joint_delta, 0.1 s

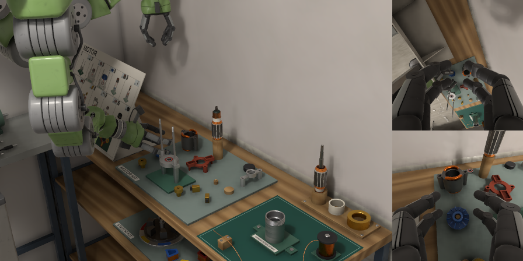R joints -57 -10 40 47 96 77 -21, 500 73 62, 85 -18 -50, -20 -98 0, 56, tips 18 -36 147, 18 36 147, -18 37 147, -18 -36 147. L joints 3 25 75 14 117 151 -91, 605 225 338, 0 0 -100, 91 -42 0, 21, tips 18 19 147, 18 -18 146, -18 -18 147, -18 18 147. Torso joints 799. Base. Camera -329 -1300 927, 51 73 -46, 81 -59 -5

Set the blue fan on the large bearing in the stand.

R500508489492499494512501t500500500i500500500m500500500r500500500 L500501499500500500500500i500500500m500500499r500500500 B500500500
